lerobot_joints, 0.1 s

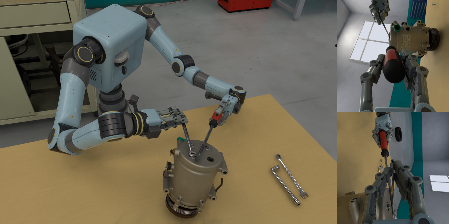R joints 53 55 91 110 -79 60, 595 -358 247, 51 80 -30, 31 16 94, 5. L joints 73 -20 32 92 -75 3, 662 -199 159, -5 -97 22, -5 -22 -97, 30. Torso joints 201. Camera 851 -938 824, -35 67 -65, 88 47 1
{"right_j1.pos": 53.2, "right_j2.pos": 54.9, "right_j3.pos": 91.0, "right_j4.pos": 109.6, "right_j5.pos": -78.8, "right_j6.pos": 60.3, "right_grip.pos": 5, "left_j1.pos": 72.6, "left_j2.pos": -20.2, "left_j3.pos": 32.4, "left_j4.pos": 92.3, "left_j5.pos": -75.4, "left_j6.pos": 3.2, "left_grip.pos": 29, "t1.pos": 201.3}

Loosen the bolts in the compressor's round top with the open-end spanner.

{"right_j1.pos": 52.0, "right_j2.pos": 55.6, "right_j3.pos": 92.0, "right_j4.pos": 109.4, "right_j5.pos": -77.2, "right_j6.pos": 59.3, "right_grip.pos": 0, "left_j1.pos": 72.6, "left_j2.pos": -20.2, "left_j3.pos": 32.6, "left_j4.pos": 91.7, "left_j5.pos": -75.3, "left_j6.pos": 3.6, "left_grip.pos": 1, "t1.pos": 201.3}
